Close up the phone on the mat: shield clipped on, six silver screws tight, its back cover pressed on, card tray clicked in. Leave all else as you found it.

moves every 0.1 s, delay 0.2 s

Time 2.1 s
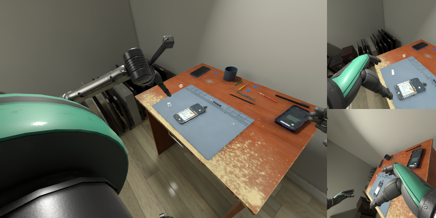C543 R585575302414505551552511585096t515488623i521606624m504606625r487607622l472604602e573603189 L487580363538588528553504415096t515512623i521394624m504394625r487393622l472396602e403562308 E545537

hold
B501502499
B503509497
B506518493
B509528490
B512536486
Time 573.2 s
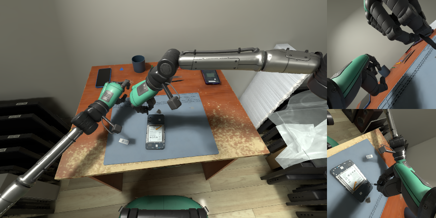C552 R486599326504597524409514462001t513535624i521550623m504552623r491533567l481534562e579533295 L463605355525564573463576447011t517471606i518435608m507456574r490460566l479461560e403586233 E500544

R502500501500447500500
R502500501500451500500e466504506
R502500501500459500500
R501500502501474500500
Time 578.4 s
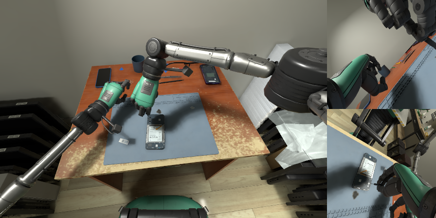C552 R487600326485597518471513405001t513535624i521550623m504552623r491533567l481534562e566538297 L463605355525564573463576447011t517471606i518435608m507456574r490460566l479461560e402586233 E500544

R500498500
hold
R499498500500502500500
R500499499500503500500
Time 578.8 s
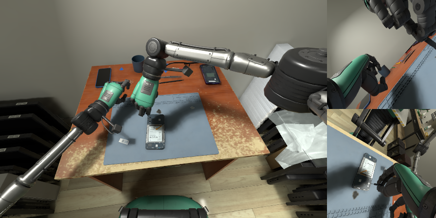C552 R487599326485597518471513405001t513535624i521550623m504552623r491533567l481534562e566538297 L463605355525564573463576447011t517471606i518435608m507456574r490460566l479461560e402585233 E500544

R500500499500503500500e503496500
hold
hold
R500501500
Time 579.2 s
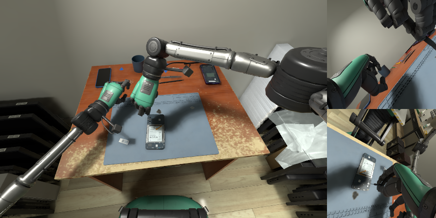C552 R487599326485597519468513406001t513535624i521550623m504552623r491533567l481534562e567537297 L463605355525564573463576447011t517471606i518435608m507456574r490460566l479461560e402586233 E500544

hold
hold
hold
hold
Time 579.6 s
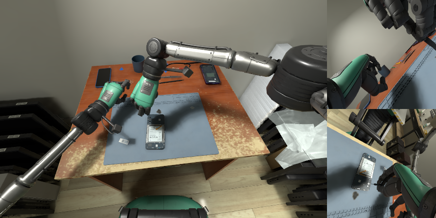C552 R487600326485597519468513406001t513535624i521550623m504552623r491533567l481534562e566537297 L463605355525564573463576447011t517471606i518435608m507456574r490460566l479461560e402586233 E500544

hold
R500501500
hold
R500501500500501500500
R500500500500504500500
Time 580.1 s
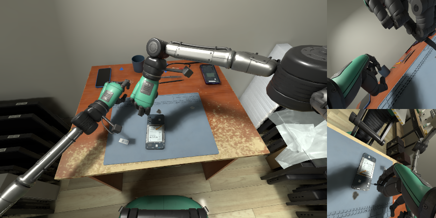C552 R487600326485597519468513406001t513535624i521550623m504552623r491533567l481534562e566537297 L463605355525564573463576447011t517471606i518435608m507456574r490460566l479461560e402585233 E500544

R500500500500508500500
R500500500500513500500
R500500499500515500500
R499500499500516500500
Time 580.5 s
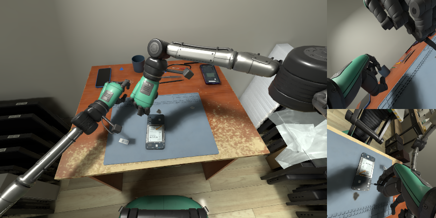C552 R487600326487597520458513410001t513535624i521550623m504552623r491533567l481534562e569537297 L463605355525564573463576447011t517471606i518435608m507456574r490460566l479461560e402586233 E500544

R499500499500517500500
R499500499500517500500
R500500500500517500500e511495498
R499500500500516500500
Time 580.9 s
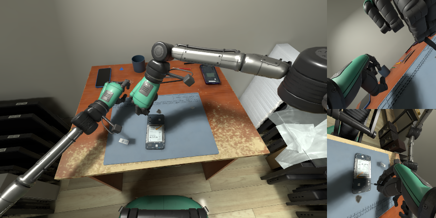C552 R487600326493597523439514422001t513535624i521550623m504552623r491533567l481534562e573537296 L463605355525564573463576447011t517471606i518435608m507456574r490460566l479461560e402586233 E500544

R499500500500516500500
R499500499500516500500
R500500500500517500500
R499500500500517500500
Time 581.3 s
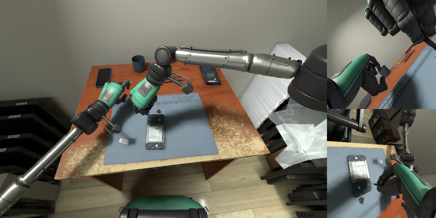C552 R486600326498597524423514438001t513535624i521550623m504552623r491533567l481534562e577535295 L463605355525564573463576447011t517471606i518435608m507456574r490460566l479461560e402586233 E500544

R499500500500517501500e506491499
R499500499500516500500
R499499500500516500500
R499500500500514500500
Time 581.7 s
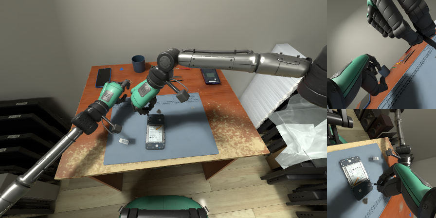C552 R486600326504597524410513458001t513535624i521550623m504552623r491533567l481534562e579532295 L463605355525564573463576447011t517471606i518435608m507456574r490460566l479461560e402585233 E500544

R499500500501511500500
R500500500501506500500
hold
R500499500
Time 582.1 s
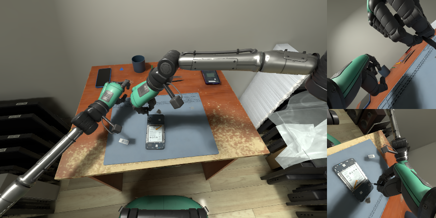C552 R486600325507597523405514473001t513535624i521550623m504552623r491533567l481534562e580530295 L463605355525564573463576447011t517471606i518435608m507456574r490460566l479461560e403586233 E500544

hold
hold
R500500500
hold
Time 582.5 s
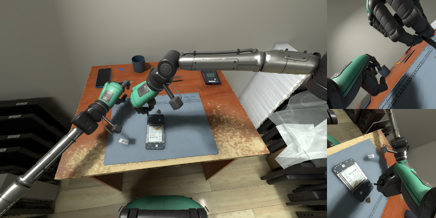C552 R486600326507597523405514473001t513535624i521550623m504552623r491533567l481534562e580530295 L463605355525564573463576447011t517471606i518435608m507456574r490460566l479461560e403586233 E500544

hold
R500498500500501500500
R499497499
R499497499500498500500
R500497499500492500500
R501498500500483500500
R502499500500474500500
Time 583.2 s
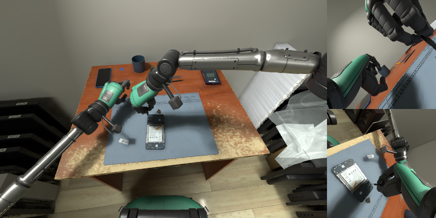C552 R486599325507597523405514471001t513535624i521550623m504552623r491533567l481534562e580530295 L463605355525564573463576447011t517471606i518435608m507456574r490460566l479461560e402586233 E500544

R503500500500463500500e487512503
R503500500500455500500
R503500501500451500500
R502500501500451500500e467506506
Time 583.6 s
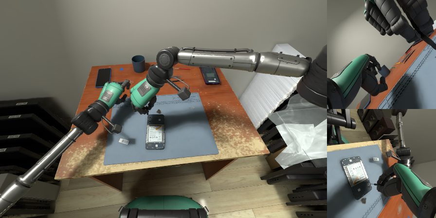C552 R486599326497597524424514436001t513535624i521550623m504552623r491533567l481534562e575535296 L463605355525564573463576447011t517471606i518435608m507456574r490460566l479461560e402586233 E500544

R502500502500457500500
R501500502500467500500
R501501500500483500500
R500500500501497499500
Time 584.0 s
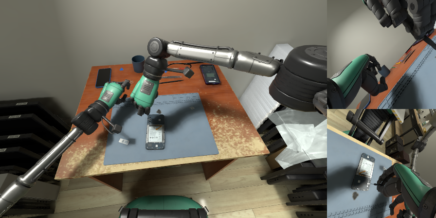C552 R487599326483597518476513404001t513535624i521550623m504552623r491533567l481534562e564537297 L463605355525564573463576447011t517471606i518435608m507456574r490460566l479461560e403586233 E500544

R500500500501505499500
R500501500500508500500
R500501499500508500500
R500501499500506500500
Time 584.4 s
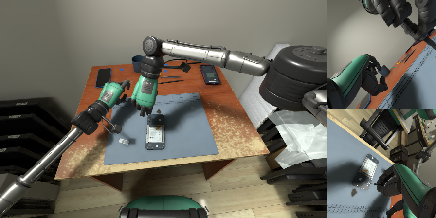C552 R487599326483597517481514403001t513535624i521550623m504552623r491533567l481534562e564537297 L463605355525564573463576447011t517471606i518435608m507456574r490460566l479461560e403586233 E500544

hold
R500500500500501500500
hold
hold
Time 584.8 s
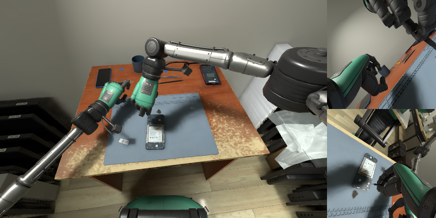C552 R487600326484597518474514404001t513535624i521550623m504552623r491533567l481534562e565538297 L463605355525564573463576447011t517471606i518435608m507456574r490460566l479461560e403586233 E500544

hold
hold
hold
R500500500
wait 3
R500501500
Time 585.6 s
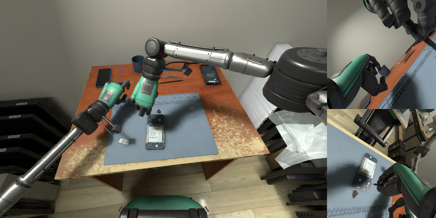C552 R487600326484597518474514404001t513535624i521550623m504552623r491533567l481534562e565538297 L463605355525564573463576447011t517471606i518435608m507456574r490460566l479461560e403586233 E500544

hold
R499501500500501500500
R499500499500504500500e503497500
R500500499500508500500e507497500
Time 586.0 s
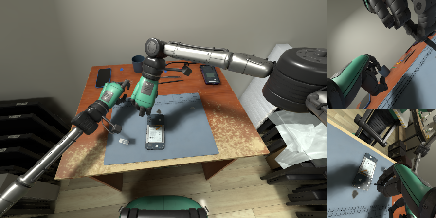C552 R487600326484597518474514404001t513535624i521550623m504552623r491533567l481534562e565538297 L463605355525564573463576447011t517471606i518435608m507456574r490460566l479461560e403586233 E500544

R500500500500513500500
R500501499500515500500
R500500499500516500500
R499500499500517500500
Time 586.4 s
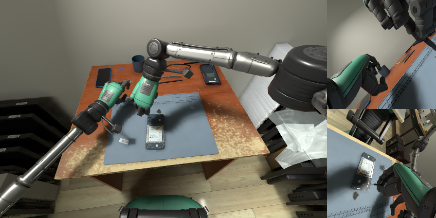C552 R487600326487597521460514410001t513535624i521550623m504552623r491533567l481534562e568537297 L463605355525564573463576447011t517471606i518435608m507456574r490460566l479461560e402585233 E500544

R499500500500517500500e511496498
R499500499500517500500
R500500500500517500500
R499500499500517500500
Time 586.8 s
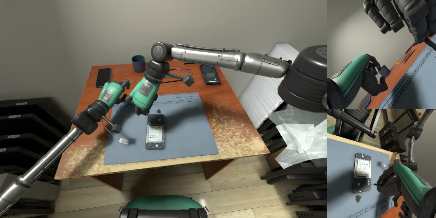C552 R486600326492597523440514422001t513535624i521550623m504552623r491533567l481534562e573536296 L463605355525564573463576447011t517471606i518435608m507456574r490460566l479461560e402585233 E500544

R499500500500516500500
R499500499500516501500
R499500500500516501500e508493499
R499500500500517500500
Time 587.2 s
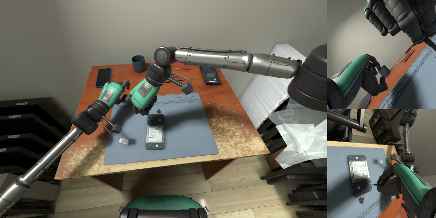C552 R486600325498597524423514438001t513535624i521550623m504552623r491533567l481534562e577535295 L463605355525564573463576447011t517471606i518435608m507456574r490460566l479461560e402586233 E500544

R499500500500517500500
R499499500500516500500
R500500500500514500500
R499500500500511500500
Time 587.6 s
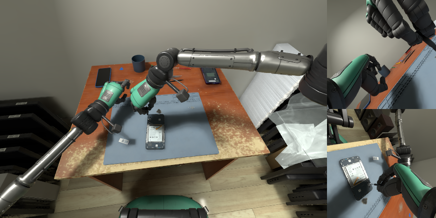C553 R486600325503597524411514457001t513535624i521550623m504552623r491533567l481534562e579532295 L463605354525564573463576447011t517471606i518435608m507456574r490460566l479461560e402585233 E500544

R499500500500506500500
hold
hold
R500498500500501500500
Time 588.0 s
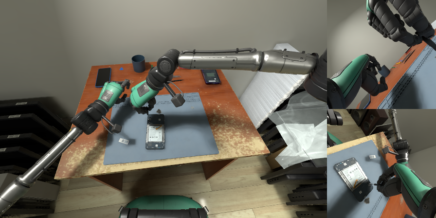C552 R486600325506597524407514467001t513535624i521550623m504552623r491533567l481534562e580530295 L463605355525564573463576447011t517471606i518435608m507456574r490460566l479461560e402585233 E500544

R500497499
R500497499500498500500
R501497499500492500500
R501498500500483500500
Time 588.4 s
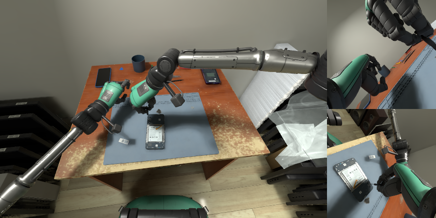C553 R486599325506597524407514465001t513535624i521550623m504552623r491533567l481534562e580530295 L463605354525564573463576447011t517471606i518435608m507456574r490460566l479461560e402585233 E500544

R502499500500475500500e492508502
R502500500500465500500
R503500501500458500500
R503500501500454500500e473508505
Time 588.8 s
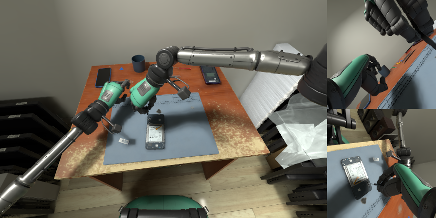C552 R486599325498597524423514438001t513535624i521550623m504552623r491533567l481534562e577533295 L463605354525564573463576447011t517471606i518435608m507456574r490460566l479461560e402585233 E500544

R502500502500454500500
R501499501500460500500
R501500501500469500500
R501500501
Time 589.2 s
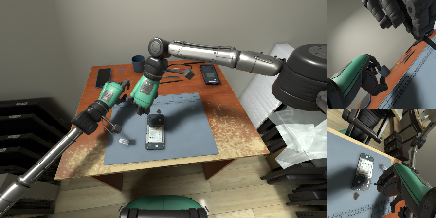C552 R487599326484597518472514405001t513535624i521550623m504552623r491533567l481534562e566537297 L463605355525564573463576447011t517471606i518435608m507456574r490460566l479461560e403586233 E500544

R500501501500498500500
R500501499500506499500
R500501499500507500500e506497500
R500501499501507500500
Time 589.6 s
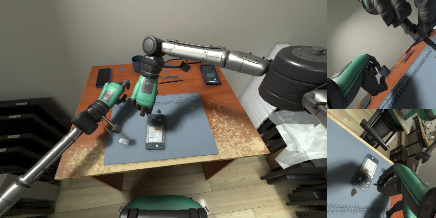C552 R487599326483597517481513403001t513535624i521550623m504552623r491533567l481534562e563537297 L463605355525564573463576447011t517471606i518435608m507456574r490460566l479461560e403586233 E500544

R500500500500506500500
R500500500500504500500
hold
hold
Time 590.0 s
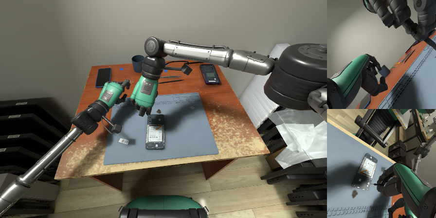C552 R487599326484597518474514404001t513535624i521550623m504552623r491533567l481534562e565536297 L463605355525564573463576447011t517471606i518435608m507456574r490460566l479461560e402585233 E500544

hold
hold
R500499499
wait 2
R500500500
hold
R500501500
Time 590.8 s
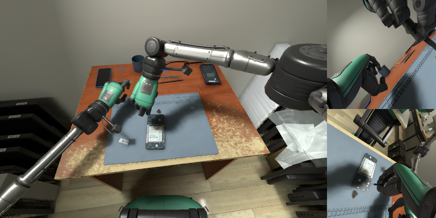C552 R487599326484597518474514404001t513535624i521550623m504552623r491533567l481534562e565536297 L463605355525564573463576447011t517471606i518435608m507456574r490460566l479461560e402585233 E500544

hold
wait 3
R500499500
hold
hold
